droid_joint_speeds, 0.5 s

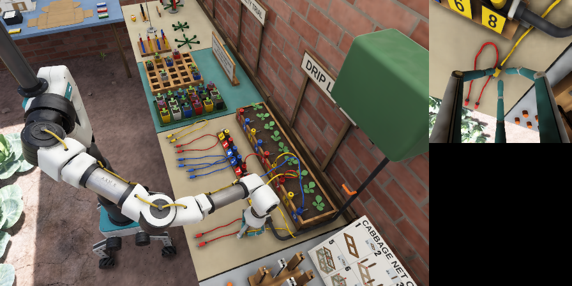R joints 66 39 -81 59 79 -84 107, 622 -393 33, -17 -1 -99, 6 -100 0, 28, tips 0 -21 199, 17 10 199, -18 10 200. Torso joints 427. Base. Camera 436 -760 1156, 10 61 -79, 98 -18 -1

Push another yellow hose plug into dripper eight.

[0.00, -0.15, -0.01, -0.34, 0.02, -0.01, -0.18, 0.84, 0.000, 0.000, 0.000, 0.000, 0.000, 0.000, 0.000, 0.000, 0.000, 0.000, 0.000, 0.000, 0.000]
